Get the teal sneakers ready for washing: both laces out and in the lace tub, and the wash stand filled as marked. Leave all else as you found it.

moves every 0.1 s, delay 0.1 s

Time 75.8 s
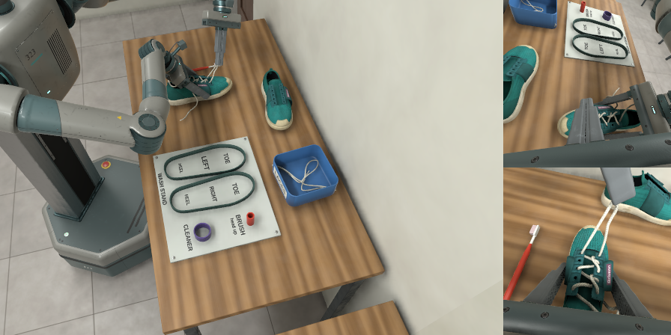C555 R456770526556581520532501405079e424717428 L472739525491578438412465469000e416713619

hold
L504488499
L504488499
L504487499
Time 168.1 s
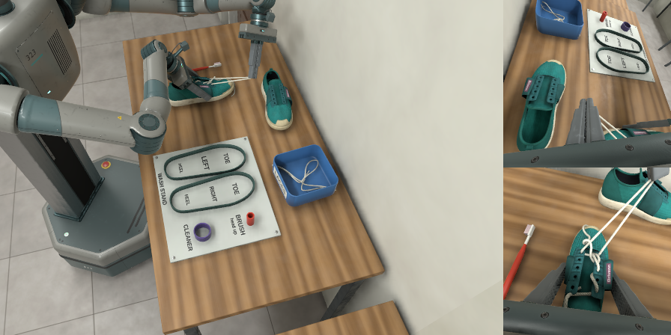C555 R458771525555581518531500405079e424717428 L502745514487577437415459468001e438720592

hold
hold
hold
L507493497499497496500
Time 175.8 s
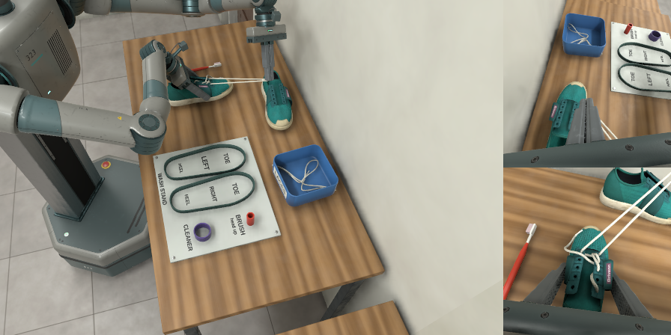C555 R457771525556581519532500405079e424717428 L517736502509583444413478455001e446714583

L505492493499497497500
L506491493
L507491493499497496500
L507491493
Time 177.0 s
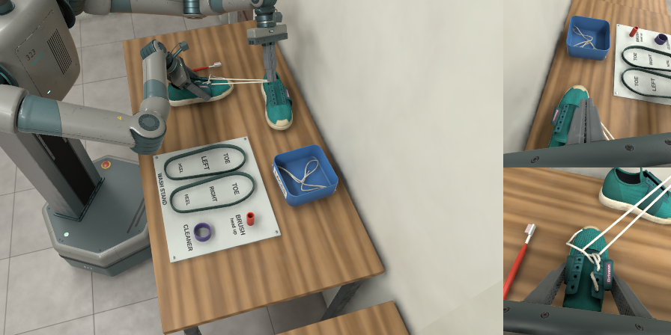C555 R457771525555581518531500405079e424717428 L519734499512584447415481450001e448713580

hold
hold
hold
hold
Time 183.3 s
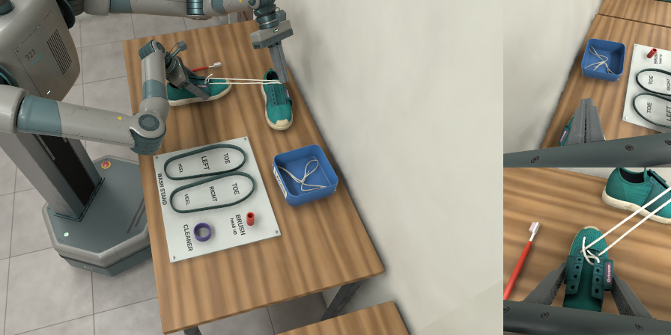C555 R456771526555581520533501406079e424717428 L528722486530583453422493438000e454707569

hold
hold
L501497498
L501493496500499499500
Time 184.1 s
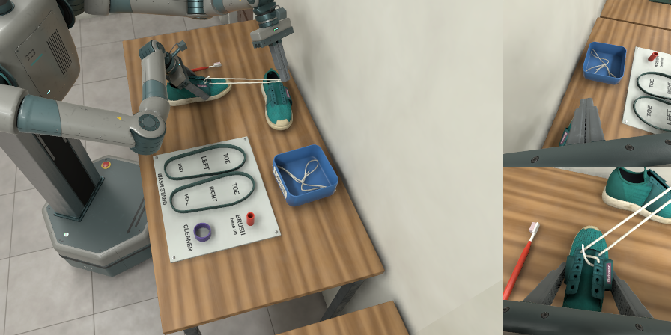C555 R456771526555581520533501406079e424717428 L528719484532583454423494436000e455705567

L503483490499497497500
L503483490499497497500
L503483491
L503484491499498497500
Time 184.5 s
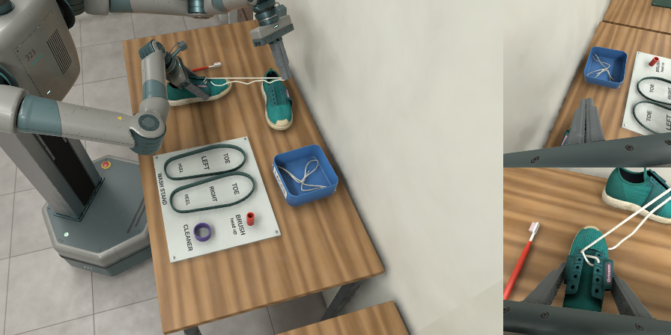C555 R456771526555581520533501406079e424717428 L529715482534582455425495434000e456703565

L503484492499498497500
L503484491499498496500
L503485492500498497500
L502488493
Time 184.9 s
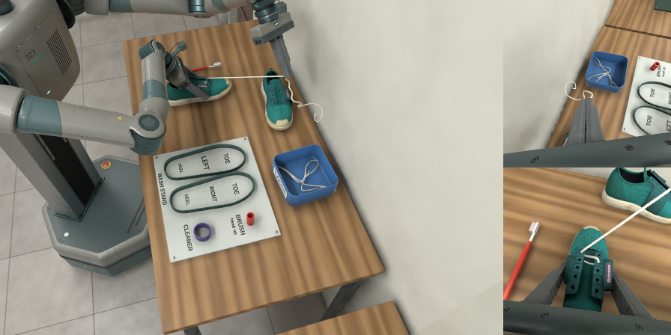C555 R456771526555581520533501406079e424717428 L530711480537582456426497433000e457701563

L502491495499499498500
hold
hold
hold
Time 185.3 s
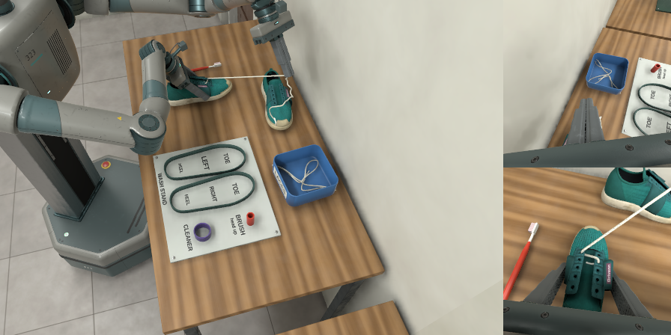C555 R456771526555581519532501405079e424717428 L530710479538582456427497432000e457700562

hold
L501493496499499498500
L501491495
L502488494500499497500
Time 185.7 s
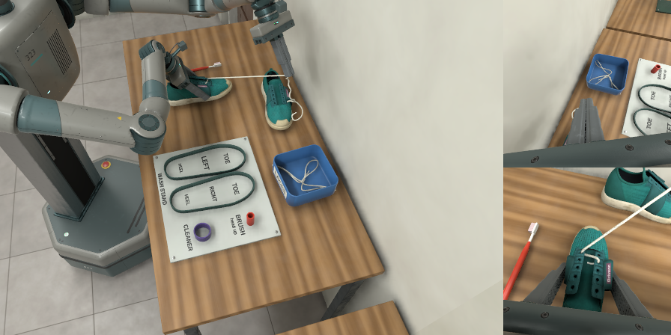C555 R456771526555581519532501405079e424717428 L531709479538581456427498432000e457700562

L502487493500499497500
L503486493499498497500
L503485492
L503485492498498497500
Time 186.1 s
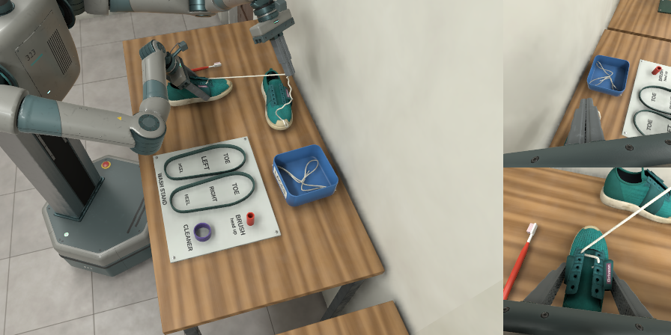C555 R456771525555581519531501405079e424717428 L531707478540581458428499431000e458698561

L503485492
L502485492
L502485493498499497500
L502484493
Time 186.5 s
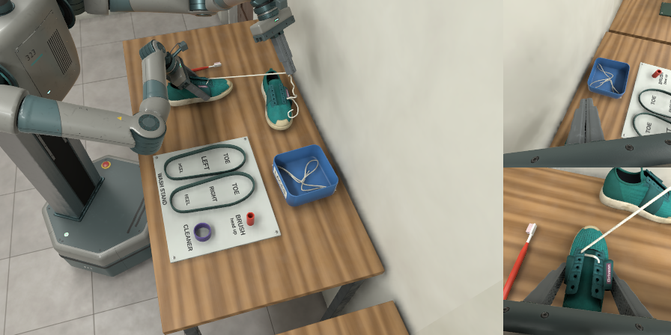C555 R457771525555581518531500405079e424717428 L531704476541581458429499430000e459696559

L502484493498499497500e502497492
L502487493498499497500e502500491
Le501501494
hold
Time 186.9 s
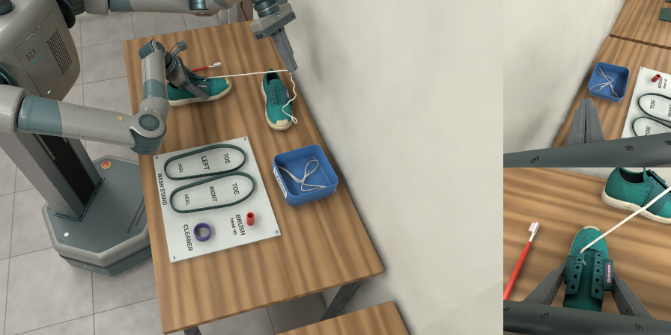C555 R456771526555581519533500405079e424717429 L532700475542580458430500429000e459695557

hold
hold
hold
L500494498
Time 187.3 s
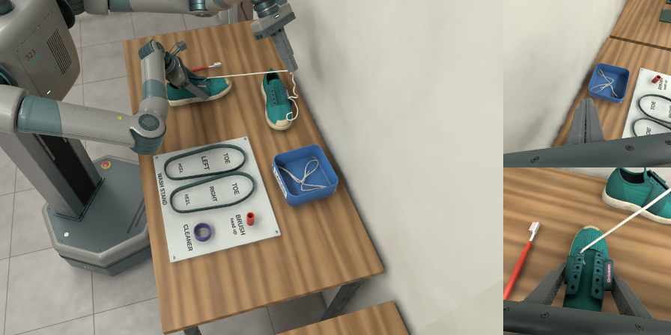C555 R456771526555581519533500406079e424717429 L532700475543579457430500429000e459695557

L500489496500499499500
L500485494499498499500
L500484493
L500483493499498499500
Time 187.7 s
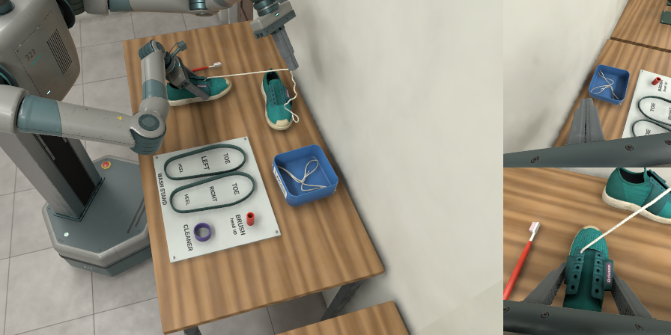C555 R456771526555581520533500406079e424717429 L532698474544579458431500428000e459694556

L500484493
L500485494499498499500
L500485494
L500485494499498499500
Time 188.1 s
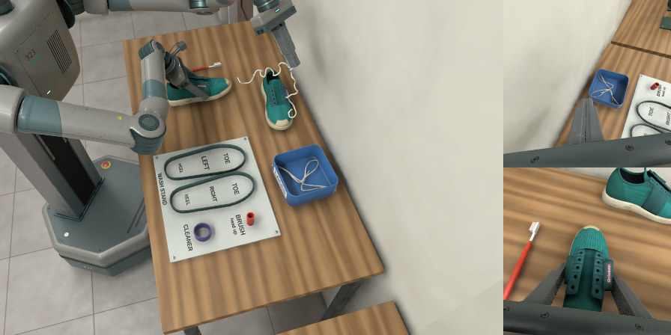C555 R456771526555581520533500406079e424717429 L533693472545578458432500427000e460691554

L499485494
L499486494500499499500
L499486495500499499500
L499490496
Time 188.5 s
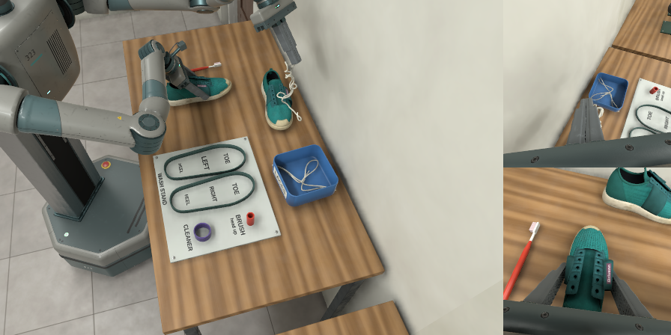C555 R456771526555581520533500406079e424717429 L533689470547578458433500426000e461688552

L499494498499499499500
hold
hold
L499499500500500500500
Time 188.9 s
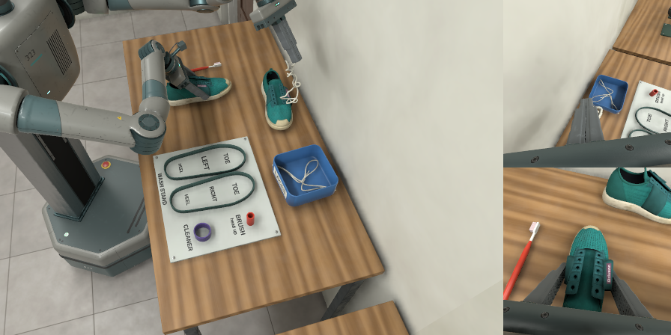C555 R456771526555581520533500406079e424717429 L533687469548577458434500425000e461687551

hold
hold
L499494497
L499490496
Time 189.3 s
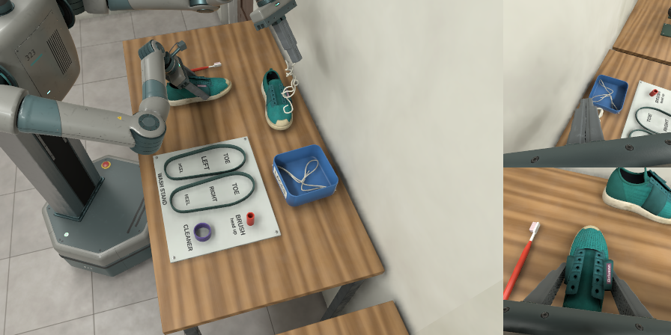C555 R455771526555581520533500406079e424717429 L533687469547577458434500425000e461687551

L500486495500499499500
L500486495
L500485495
L499485495500499499500
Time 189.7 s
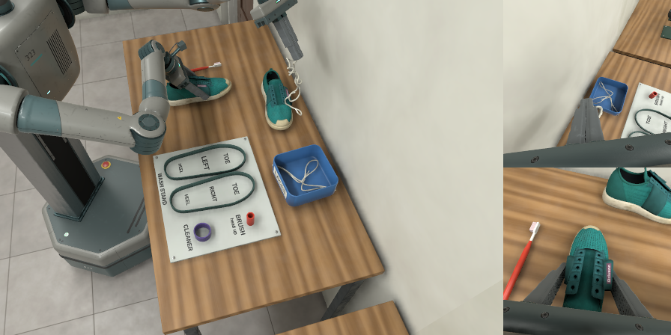C555 R455771526555581520533500406079e424717429 L534683468548577458434500424000e461684550

L499485495
L499485495
L500485496
L500486496
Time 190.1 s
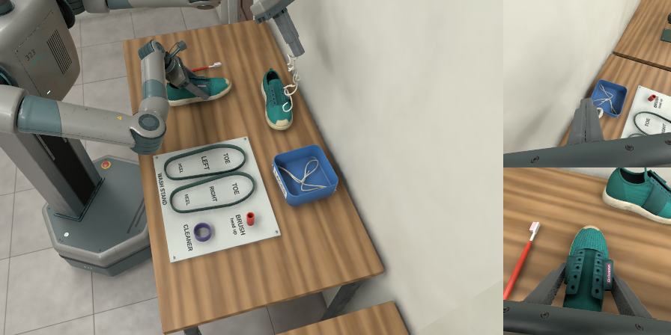C555 R455771526555581520533500406079e424717429 L534679467549577458435500424000e462681548

L500486496
L500486496
L499489497
hold
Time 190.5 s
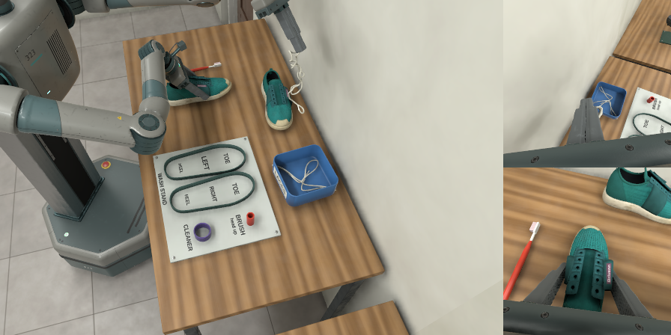C555 R455771526555581520533500406079e424717429 L535674465549577458435500424000e462677545

hold
hold
hold
hold
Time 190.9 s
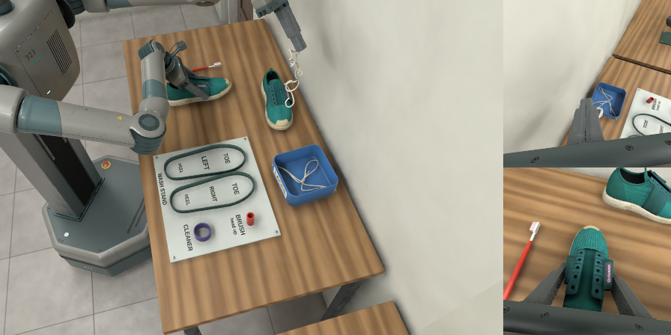C555 R455771526555581520533500406079e424717429 L535674465549577458435500424000e462676545

hold
hold
hold
hold
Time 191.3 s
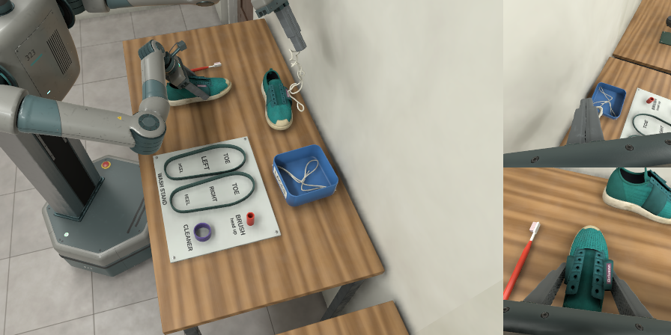C555 R455771526555581520533500406079e424717429 L535674465549577458435500424000e462676545

hold
hold
hold
hold
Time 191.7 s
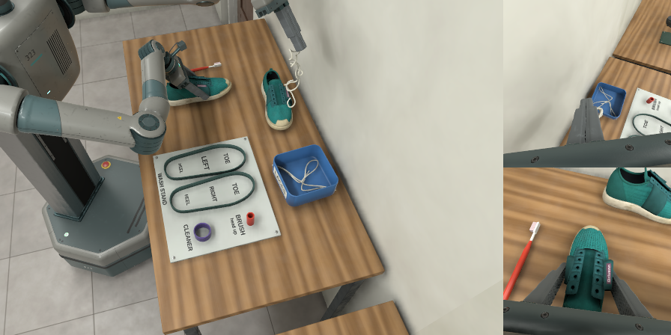C555 R455771526555581520533500406079e424717429 L535674465549577458435500424000e462676545

hold
hold
hold
hold
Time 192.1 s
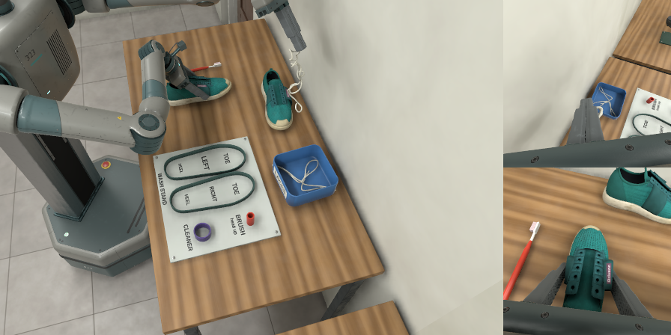C555 R455771526555581520533500406079e424717429 L535674465549577458435500424000e462676545

hold
hold
hold
hold
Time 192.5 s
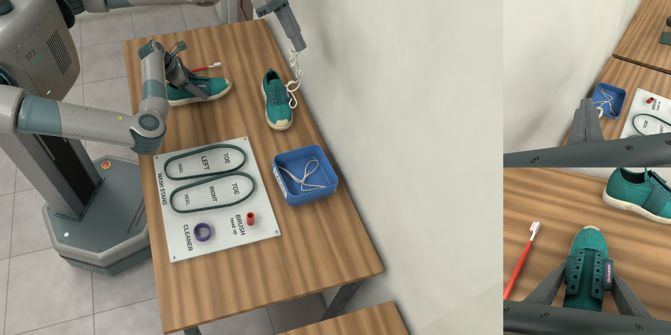C555 R455771526555581520533500406079e424717429 L535674465549577458435500424000e462676545

hold
hold
hold
hold
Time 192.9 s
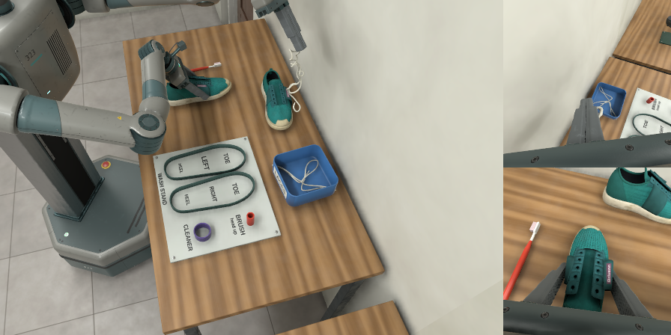C555 R455771526555581520533500406079e424717429 L535674465549577458435500424000e462676545

hold
hold
hold
hold
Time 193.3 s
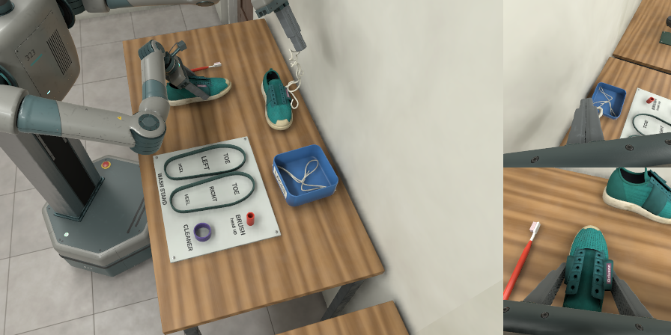C555 R455771526555581520533500406079e424717429 L535674465549577458435500424000e462676545

hold
hold
hold
hold
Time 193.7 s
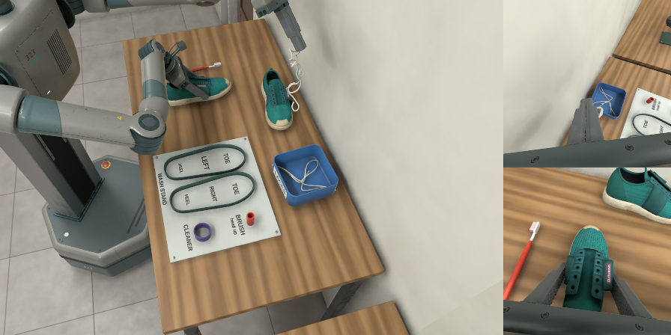C555 R455771526555581520533500406079e424717429 L535674465549577458435500424000e462676545

hold
hold
hold
hold
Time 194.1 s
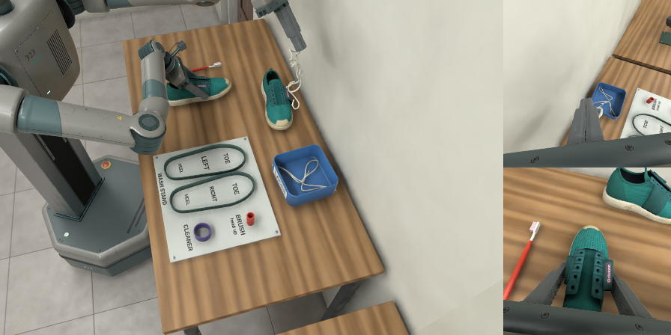C555 R455771526555581520533500406079e424717429 L535674465549577458435500424000e462676545

hold
hold
hold
hold
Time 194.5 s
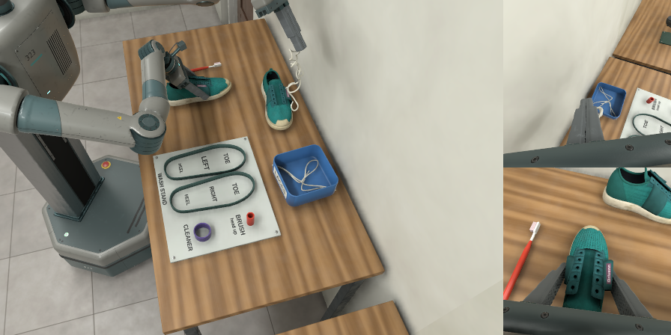C555 R455771526555581520533500406079e424717429 L535674465549577458435500424000e462676545

Le500498500
Le499490508
Le499483512
Le498477516
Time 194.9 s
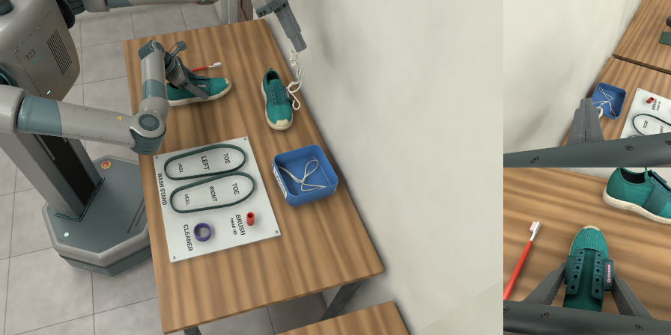C555 R455771526555581520533500406079e424717429 L535674465549577458435500424000e462675546

Le497478516
Le496475517
Le496476514
L501501491e497480504
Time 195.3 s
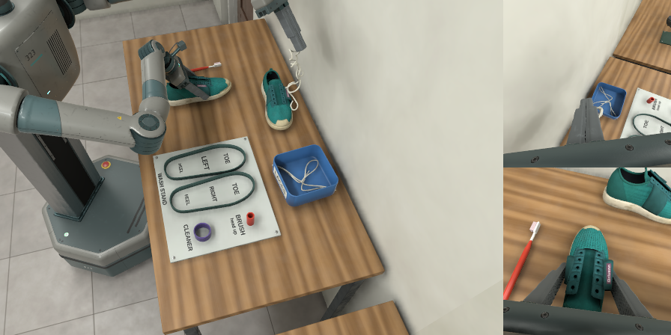C555 R455771526555581520533500406079e424717429 L535674465549577459435501424000e461668552

L505504478
L509508462
L511511451
L513512446
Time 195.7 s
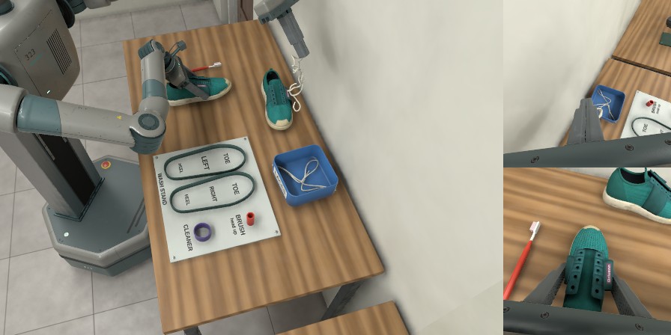C555 R455771526555581519533500406079e424717429 L537675458549577458435500424000e461663550

L513512446
L513514447
L512517448499500500500
L511523451
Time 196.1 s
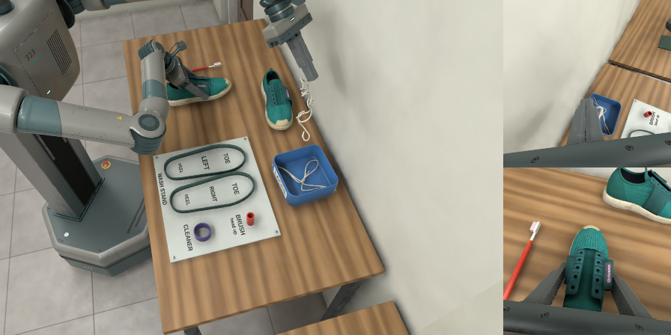C555 R455771526555581520533500406079e424717429 L542680441548577458435500424000e461662533

L510531457
L508540466500500499500
L506547476
L503551486
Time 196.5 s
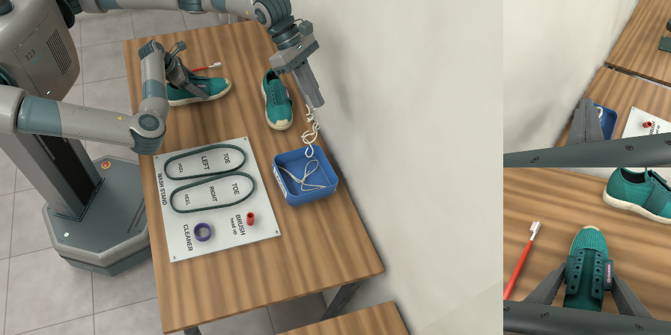C555 R455771526555581520533501406079e424717429 L545691427548577458435499424000e459664517

L501552494
L499553498
L498554500
L498554500
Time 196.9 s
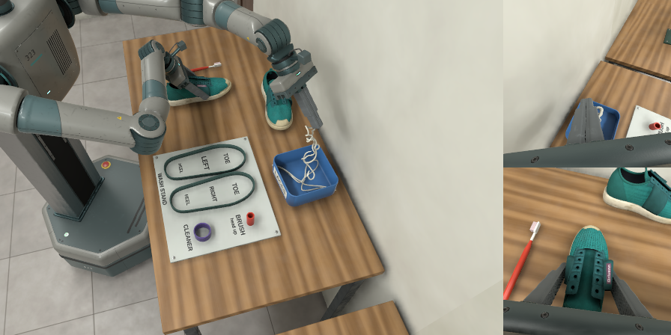C555 R455771526555581520533500406079e424717429 L546708424549577458435500424000e460674516

L498554500
L498554499
L498554500
L498553500
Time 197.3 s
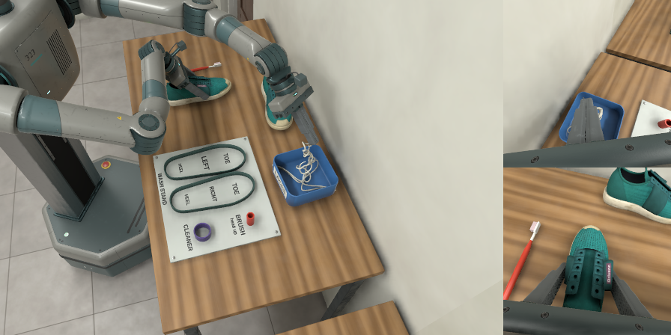C555 R455771526555581520533500406079e424717429 L546726424549577458435500424000e460685518

L498551500
L498549500
L498548500
L498548500
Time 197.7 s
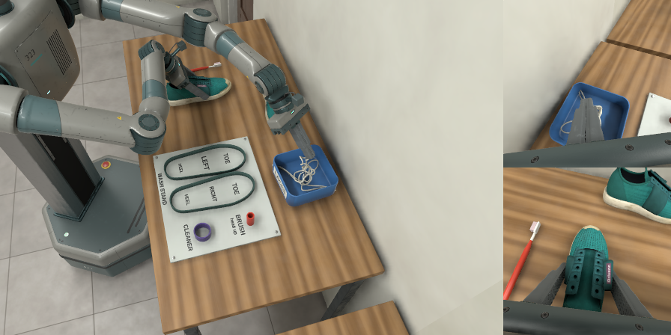C555 R455771526555581520533500406079e424717429 L546743424548577458435500424000e459694518

L498548500e495518492
L498547499e495513491
L499543500500500500532e496508489
L499533500e496506489
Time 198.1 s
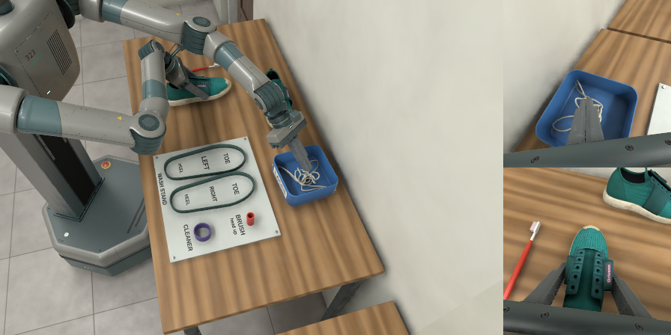C555 R455771526555581520533501406079e424717429 L546759424549577458435500424000e457701517

L499519501
hold
hold
hold
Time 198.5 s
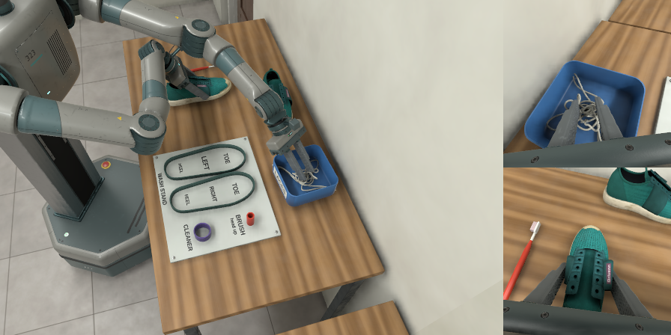C555 R455771526555581520533500406079e424717429 L546766424548577458435499424032e457702516

hold
R498501501499500501505 L498499500
hold
Le500496495
Le501492495
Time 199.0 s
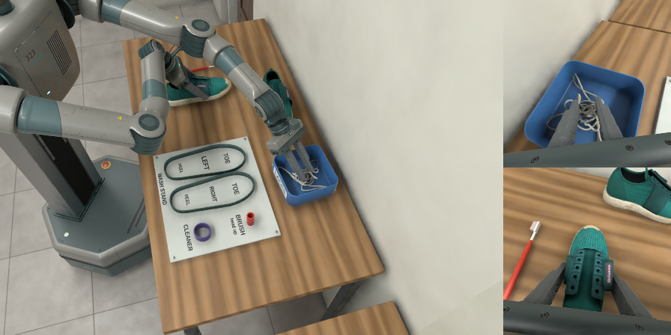C555 R455771526554582519533500406080e424717429 L546766424548577458435499424032e457702516

R499500500500499500505 L498498501
R499489498 L496490503e503485505
R500474494 L491480507e507480514
R503464479 L487466510e509473524
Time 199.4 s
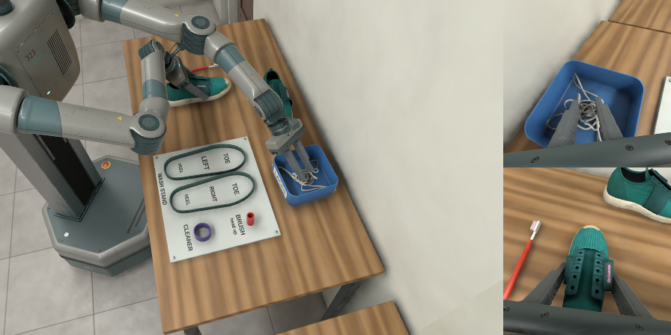C555 R455770526554582520534500406080e424717429 L546766425548577458435499424032e458699516

R505463461500501500500 L482457513e509470531
R508473443 L482457513
R509483433 L484463511
R510490429500501500500e494490431 L489475507
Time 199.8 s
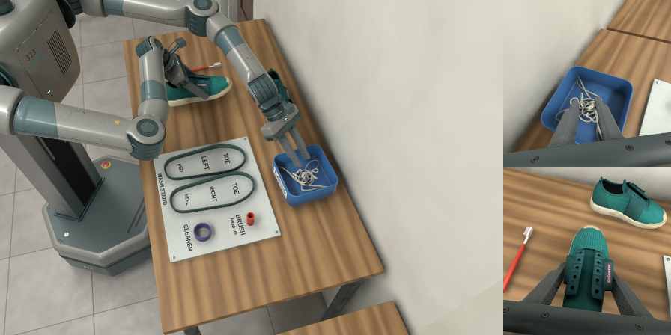C555 R457760514554582520534500406080e426711419 L541753429549576458435500424032e461689526

R511493429500502500500e490491429
R511493429e487488432
R510494429
R510494429
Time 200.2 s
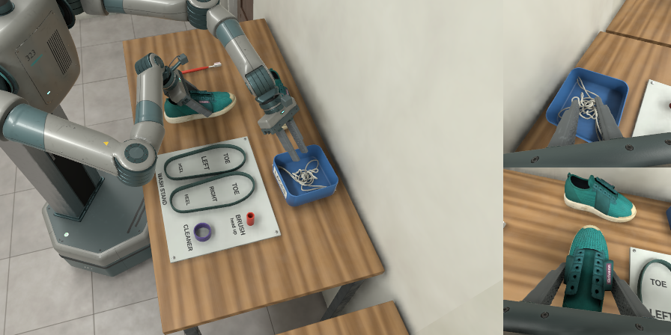C555 R461758491554582519532501405080e424708396 L539748430548577458435500424032e462686530

R510494429499501500500
R510494429e471489436
R511493429500502499500e468488438
R511493429e465486440
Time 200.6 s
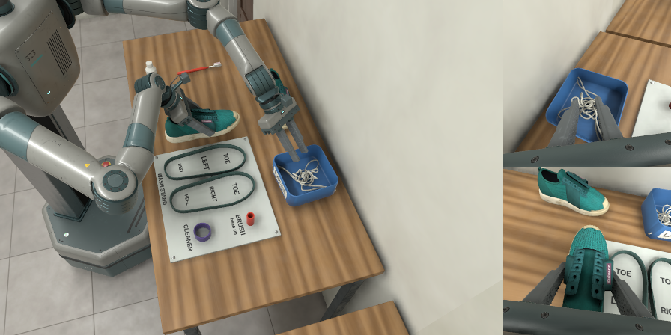C555 R465756467555582518531500405080e416705374 L539748430548577458435499424032e462685530

R510494429500502500500e462488442
R510494429e461486447
R510494430e459487450
R511494430500502500500e458486453
